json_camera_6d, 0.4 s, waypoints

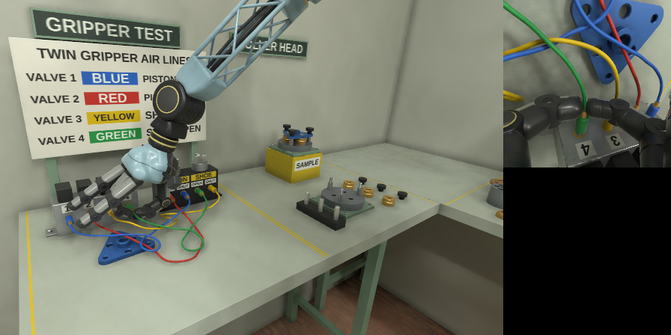R -273 109 678, -45 88 18, -65 -17 -74, 1, tips 0 -17 158, 30 106 171, 0 8 160, -30 109 169. Camera 369, 5 -94 -33
{"arm": {"position": [-0.273, 0.109, 0.678], "rotation": [0.619, 0.449, -0.644, -0.646, -0.174, -0.743], "gripper": 0.001, "thumb": [0.000, -0.017, 0.158], "index": [0.030, 0.106, 0.171], "middle": [0.000, 0.008, 0.160], "ring": [-0.030, 0.109, 0.169]}}

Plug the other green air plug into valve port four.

{"arm": {"position": [-0.277, 0.105, 0.684], "rotation": [0.620, 0.449, -0.643, -0.646, -0.173, -0.744], "gripper": 0.000, "thumb": [0.000, -0.006, 0.153], "index": [0.030, 0.108, 0.170], "middle": [0.000, -0.007, 0.151], "ring": [-0.030, 0.103, 0.173]}}
